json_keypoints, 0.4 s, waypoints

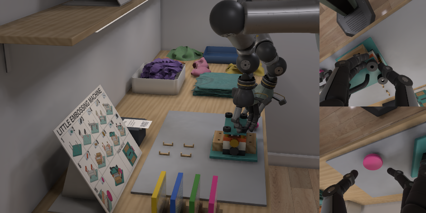R 323 -210 68, 33 -10 -94, 28 96 -1, 70, tips 0 -45 145, 23 103 129, 0 43 147, -23 101 131. L 355 72 133, 1 0 -100, 57 82 0, 25, tips 0 21 145, 23 -17 147, 0 -22 147, -23 -98 133. Base. Camera 337 1568 765, 19 -92 -35, -98 -21 -1
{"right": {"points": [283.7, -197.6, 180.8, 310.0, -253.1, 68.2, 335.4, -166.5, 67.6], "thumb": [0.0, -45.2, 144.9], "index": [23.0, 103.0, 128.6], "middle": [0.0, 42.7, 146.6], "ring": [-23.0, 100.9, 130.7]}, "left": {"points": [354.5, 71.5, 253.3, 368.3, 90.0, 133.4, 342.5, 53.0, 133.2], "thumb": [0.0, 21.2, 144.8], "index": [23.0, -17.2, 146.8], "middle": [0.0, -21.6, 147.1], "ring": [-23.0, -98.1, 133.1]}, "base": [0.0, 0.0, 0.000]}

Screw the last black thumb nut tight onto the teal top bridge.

{"right": {"points": [284.0, -197.6, 180.8, 310.4, -253.1, 68.2, 335.9, -166.3, 67.7], "thumb": [0.0, -44.8, 144.9], "index": [23.0, 102.4, 128.9], "middle": [0.0, 43.1, 146.6], "ring": [-23.0, 103.0, 128.8]}, "left": {"points": [357.0, 71.2, 252.6, 371.5, 71.9, 132.6, 343.6, 69.5, 132.5], "thumb": [0.0, 11.7, 141.3], "index": [23.0, -9.5, 143.6], "middle": [0.0, -11.1, 143.5], "ring": [-23.0, -96.0, 134.7]}, "base": [0.1, 0.1, 0.000]}
